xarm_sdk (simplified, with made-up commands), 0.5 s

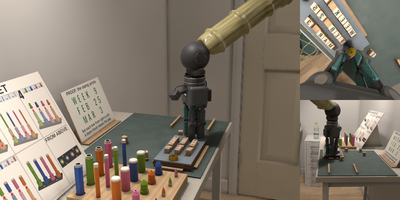R 649 50 830, 0 0 -100, 96 -27 0, 23. Camera -220 688 1236, 84 -47 -27, -49 -87 -3
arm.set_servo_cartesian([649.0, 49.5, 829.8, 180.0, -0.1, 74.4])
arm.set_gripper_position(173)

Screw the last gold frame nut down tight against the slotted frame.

arm.set_servo_cartesian([639.1, 56.1, 829.3, 180.0, 0.0, 26.6])
arm.set_gripper_position(159)
